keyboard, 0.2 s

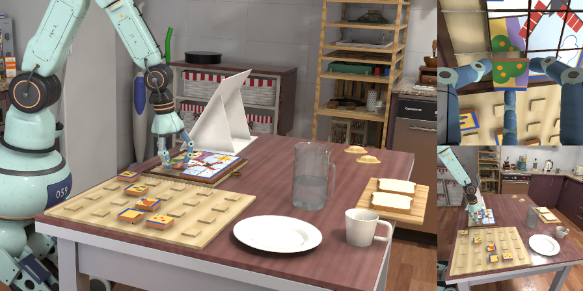R -116 474 1571, 18 98 1, 59 -10 -80, 51, tips 0 -34 147, 31 18 146, -27 15 146. Base. Camera 527, 1 26 97, 100 -4 0

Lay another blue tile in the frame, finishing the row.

> d1 f7 w1 x15
